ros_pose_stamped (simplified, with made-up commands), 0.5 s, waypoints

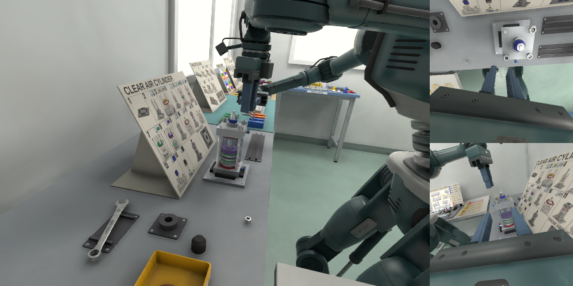R 424 -256 967, 12 99 -1, 99 -12 0, 40. L 409 -22 1003, 2 0 -100, -33 -94 -1, 21. Base. Camera 376 608 1143, 16 -92 -37, -98 -20 7
right_pose: {position: {x: 0.4241, y: -0.2561, z: 0.9669}, orientation: {x: -0.532, y: -0.469, z: -0.527, w: 0.469}}
right_gripper: {position: 0.0404}
left_pose: {position: {x: 0.4091, y: -0.0216, z: 1.0027}, orientation: {x: -0.986, y: 0.167, z: -0.008, w: 0.004}}
left_gripper: {position: 0.0213}
base: {forward: 0.0000, left: 0.0000, turn_left: 0.000}

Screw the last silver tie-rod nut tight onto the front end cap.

right_pose: {position: {x: 0.4240, y: -0.2560, z: 0.9672}, orientation: {x: -0.532, y: -0.469, z: -0.527, w: 0.468}}
left_pose: {position: {x: 0.3901, y: 0.0864, z: 0.9608}, orientation: {x: -0.955, y: -0.297, z: -0.007, w: 0.005}}
base: {forward: 0.0000, left: -0.0001, turn_left: 0.000}
